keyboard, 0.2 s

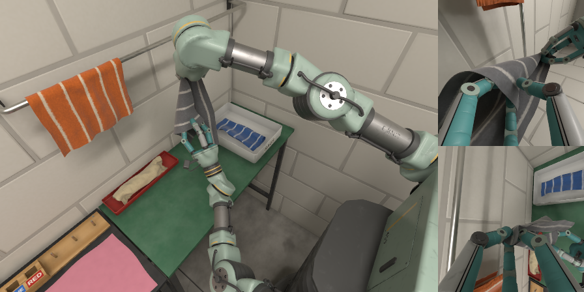R -95 338 637, -18 64 74, 15 77 -62, 0, tips 0 -8 147, 0 5 145, -7 0 147. L -103 505 596, -38 -66 65, 26 -75 -61, 24, tips 0 19 147, 18 -11 146, -17 -10 146. Base. Camera 1625, -2 72 70, 100 3 0

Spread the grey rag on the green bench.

R> z50 L> d3 x8 thumb 0 -3 0 index -3 3 0 middle 2 2 0
